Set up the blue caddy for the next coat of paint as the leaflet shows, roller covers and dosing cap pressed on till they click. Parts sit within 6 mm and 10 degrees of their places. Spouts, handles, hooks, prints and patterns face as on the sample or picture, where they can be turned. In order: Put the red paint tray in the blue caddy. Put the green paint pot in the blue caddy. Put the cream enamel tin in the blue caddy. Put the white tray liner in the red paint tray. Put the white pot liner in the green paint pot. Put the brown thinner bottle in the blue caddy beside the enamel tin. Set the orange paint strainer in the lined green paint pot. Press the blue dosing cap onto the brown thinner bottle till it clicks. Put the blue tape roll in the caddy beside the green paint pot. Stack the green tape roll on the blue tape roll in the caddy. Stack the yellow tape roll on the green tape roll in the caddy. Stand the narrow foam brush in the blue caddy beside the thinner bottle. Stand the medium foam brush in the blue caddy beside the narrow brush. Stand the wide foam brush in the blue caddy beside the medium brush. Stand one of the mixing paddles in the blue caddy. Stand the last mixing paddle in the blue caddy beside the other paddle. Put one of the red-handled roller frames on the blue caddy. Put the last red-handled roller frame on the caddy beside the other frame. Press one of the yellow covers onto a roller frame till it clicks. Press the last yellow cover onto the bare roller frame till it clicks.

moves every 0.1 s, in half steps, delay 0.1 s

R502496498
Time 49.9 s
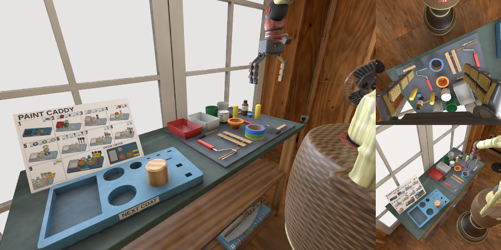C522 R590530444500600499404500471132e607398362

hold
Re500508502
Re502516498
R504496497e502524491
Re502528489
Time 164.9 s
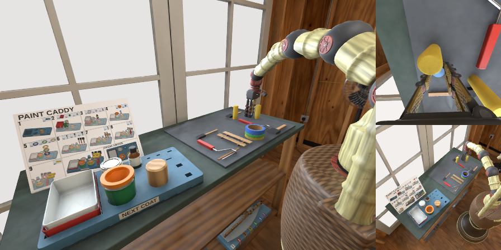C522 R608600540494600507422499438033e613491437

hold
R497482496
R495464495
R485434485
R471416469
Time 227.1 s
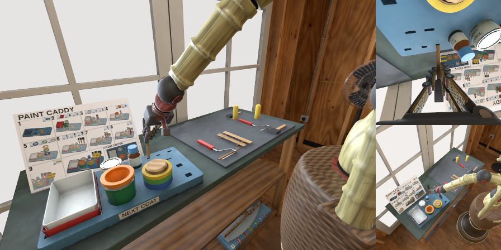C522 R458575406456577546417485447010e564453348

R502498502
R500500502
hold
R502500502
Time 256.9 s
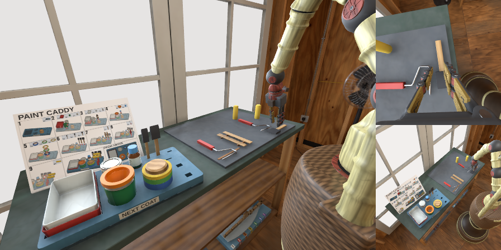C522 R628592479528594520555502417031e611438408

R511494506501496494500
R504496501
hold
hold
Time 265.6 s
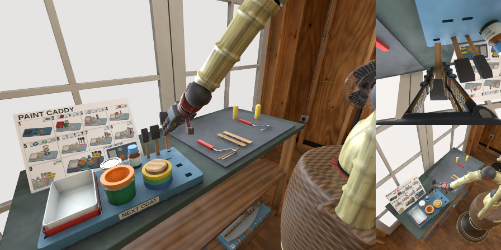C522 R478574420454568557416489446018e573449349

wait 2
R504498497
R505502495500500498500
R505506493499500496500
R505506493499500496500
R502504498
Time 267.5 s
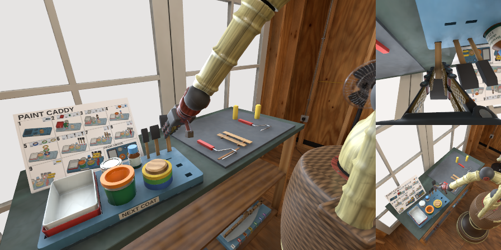C522 R478577420455568558416491446018e571451350

R505496487515502505500
R505496487515500503500
R505498487513500504500
R506496489513502504500
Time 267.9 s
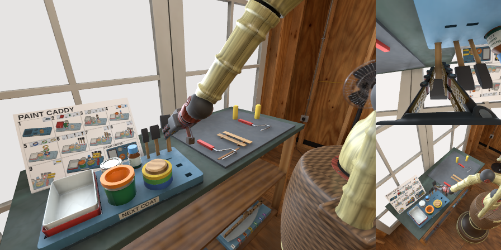C522 R478577417454559566416495446018e572455347

R506498489513502504500
R505498487515500503500
R505498487513500505500
R505498487513500505500
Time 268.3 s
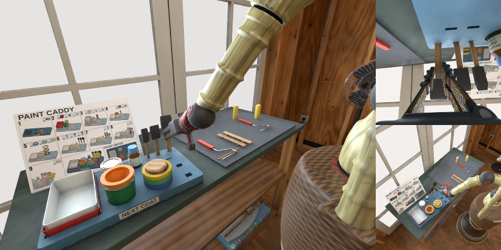C522 R479577415453552572416498446018e572458344

R506500489513500504500
R506502489513500504500e481518496
R505502487513500504500e477516496
R506502489511500504500e475514497
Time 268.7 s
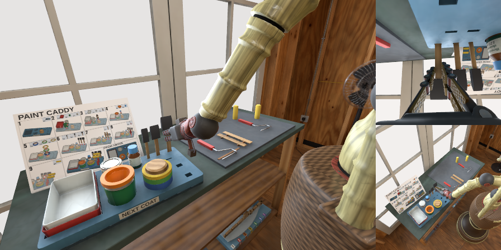C522 R479578413452544576416500446018e569462343

R506504491509500502500
R504506491504500501500
R503508493
R504508497
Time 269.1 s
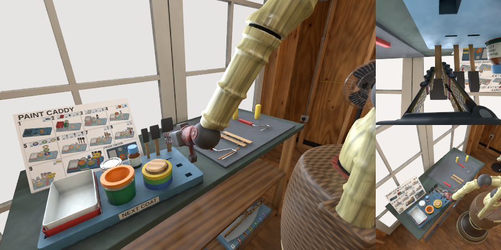C522 R480580412451539578416502446019e567464343

R502508500
R504510499
R502508498
R504508497
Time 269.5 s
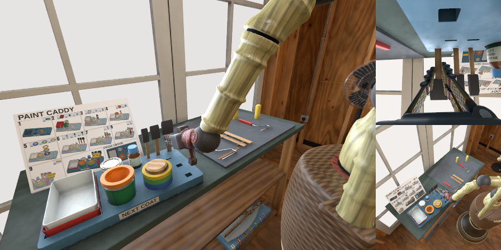C522 R480582411451539578416502446018e566465343

R502506500
R504506499
R504504499
R504504497
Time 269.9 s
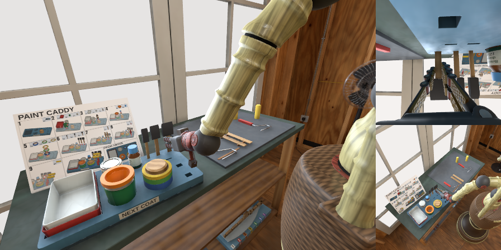C522 R480584412451539578416502446018e565467343

hold
hold
R502496500500500500500
hold
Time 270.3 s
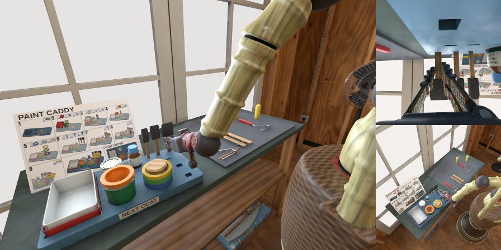C522 R480584411451539578416503446018e565467343

hold
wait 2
R504496497500500500510
hold
hold
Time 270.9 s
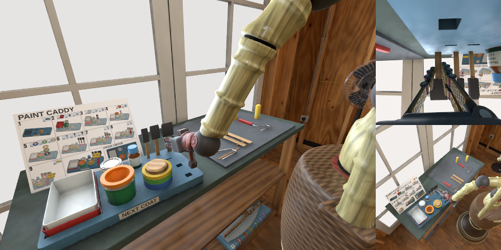C522 R480584411451539578416503446018e565467343

R502496500
hold
hold
hold
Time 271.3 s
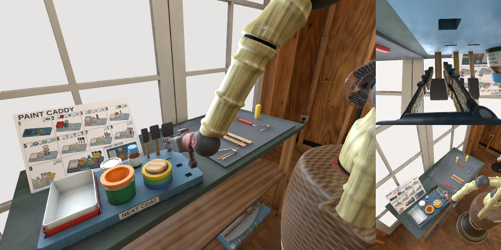C522 R480584411451539578416503446029e565467343

hold
hold
hold
R510494488
R520490476498500500500
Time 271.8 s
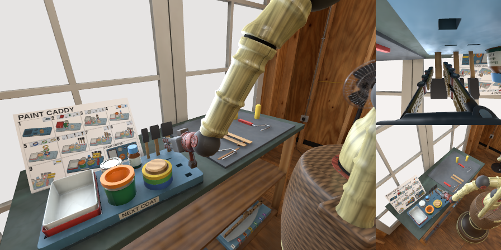C522 R480584411451539578416503446029e565467343

R534486467496500499500
R545482471491500496504
R563490489484500489500
R577500509476500482500
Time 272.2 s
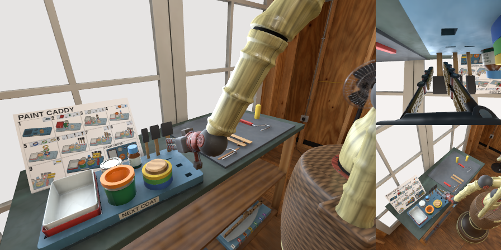C522 R487582406452543576416502446029e572460341

R588508523471500477500
R591508529468500474500
R590508533470504471500
R589508535472506471500
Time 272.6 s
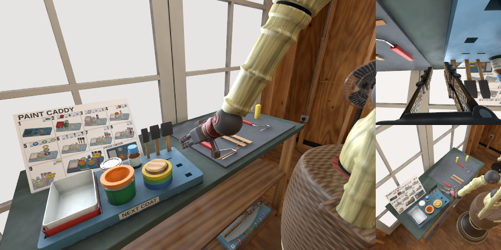C522 R504584410460564565417504445033e582449344

R585510538475508468500
R580508541477510468500
R576508544479510465500
R572508545477508466500
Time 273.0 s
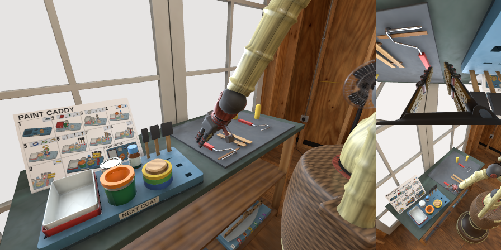C522 R520586417478581554416512448033e579438353

R568508545475506468500
R562508545474504473500
R553506538474500481500
R543504532475498487500
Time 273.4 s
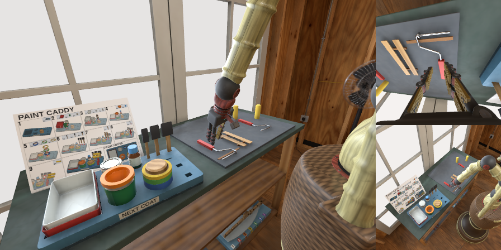C522 R532588426497592540417520447033e571430369

R538504529476498491500
R536504529476498493500
R535504530477498496500
R533502530477498496500
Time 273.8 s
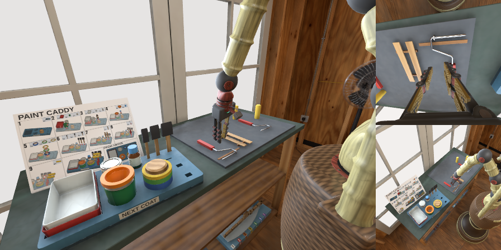C522 R540589432501597523419515443033e571428380

R533502534475496497500
R542502545470496494500
R548504556465498491500
R552506565462498485500
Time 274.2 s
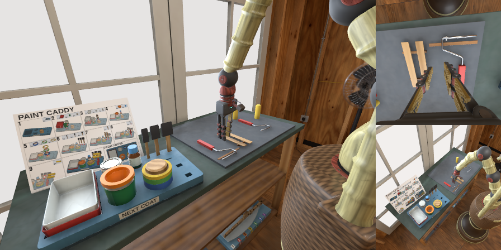C522 R547590440504600504421506440033e575433392

R550506567464498483500
R548506566470498482500
R540502557476498482500
R531500541483498485500
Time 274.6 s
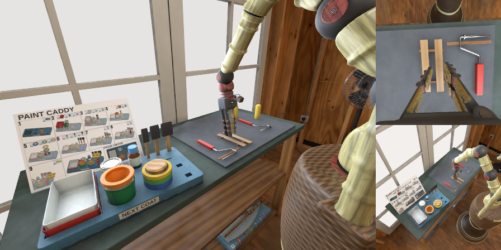C522 R555592452513597482421500438033e576443404

R519498525490500490500
R511498512
R507498505500500498500
hold
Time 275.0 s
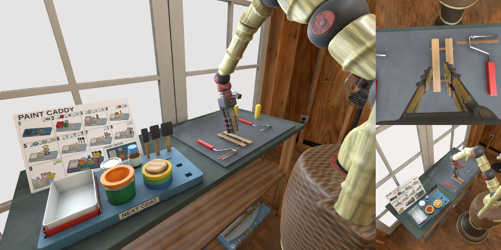C522 R559592458521594473422500438033e576450411

hold
hold
R502498500500500500500
hold
R502496500
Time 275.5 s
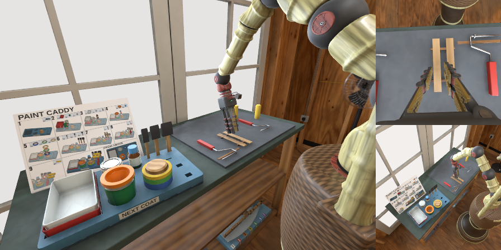C522 R559592458521594473422500438033e576450411

hold
hold
hold
R504506501
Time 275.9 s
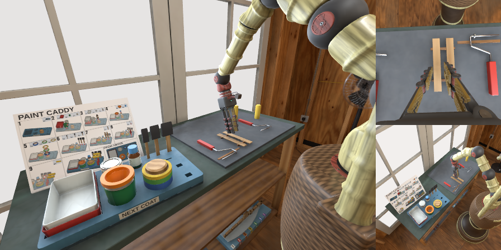C522 R559592459521594473422500438033e576450411

R507516503
R507526505
R505528503
R504522501
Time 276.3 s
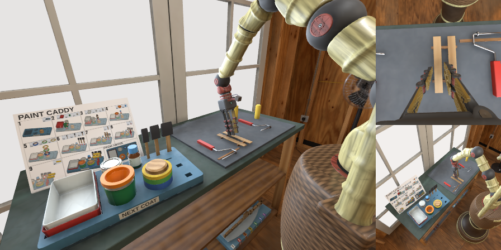C522 R560597460521594473422500438033e575454413

R504512499
hold
hold
hold
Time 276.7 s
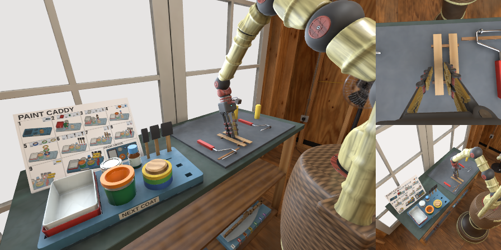C522 R560599460521594473422500438033e575455414

R502498500
R502498500500500500467
R502498498
R502498498
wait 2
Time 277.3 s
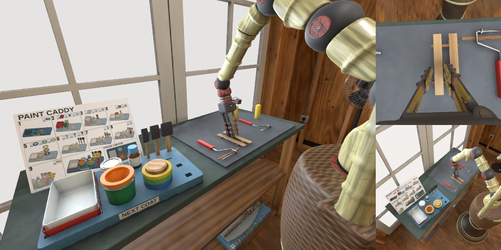C522 R560599460521594473422500438033e575455414

hold
hold
hold
hold
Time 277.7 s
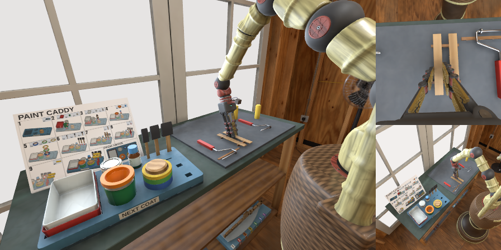C522 R560599460521594473422500438024e575455414

hold
hold
hold
R502482498
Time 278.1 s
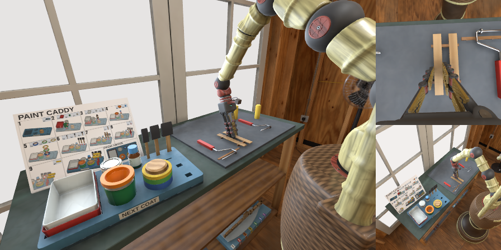C522 R560599460521594473422500438024e575455414

R499464496
R485444487507502505500
R468432474512502510500
R447420458520504516500
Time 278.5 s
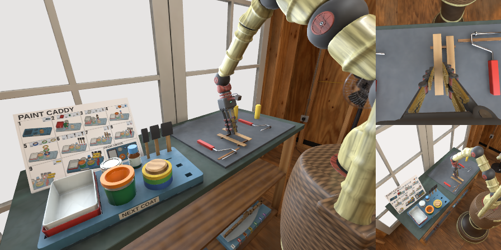C522 R557591458518596477421500439024e576447408

R433416450522504520500
R427418443525504522500
R427422441525504522500
R428428435525504524500
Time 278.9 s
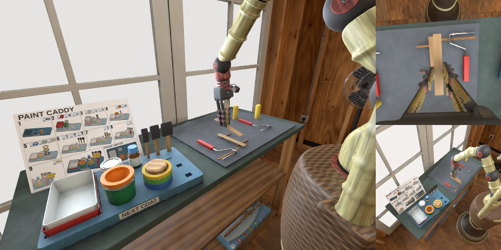C522 R543575447505600494419500441024e578430389

R430434426527504523500
R436448413529504523500
R442460406531504520500
R456478415526504515500
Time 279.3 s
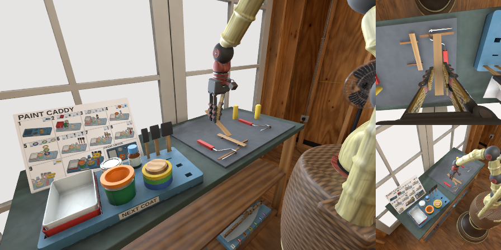C522 R530565433492599512418500443024e581420372

R468490433522504510500
R475498446518504507500
R473500448518504507500
R468496451518504509500
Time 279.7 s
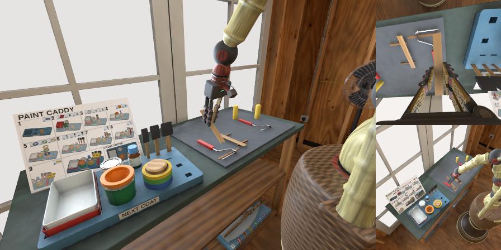C522 R523564419486594530416505446024e582415357

R466496454518504511500
R463494456519504513500
R453496456519504515500
R430494455521502522500
